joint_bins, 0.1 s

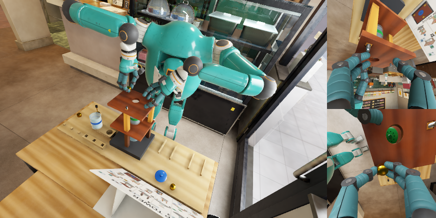R joints 105 67 -74 122 105 -87 98, 375 -149 330, 1 1 -100, 94 -35 0, 14, tips 0 -16 145, 12 14 146, -12 16 146. L joints 88 53 -60 118 -97 58 104, 434 -39 334, 21 -62 -76, 95 31 0, 51, tips 0 34 145, 12 -33 146, -12 -33 147. Torso joints 468. Base. Camera 923 95 751, -74 -9 -67, -25 96 15

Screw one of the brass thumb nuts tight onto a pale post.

128 128 128 127 128 128 127 1 128 116 132 128 134 130 128 137 131 128 128 128 128 128 128 128 105 128 128 128 128 128 128 128 128 128 128 128 128 128
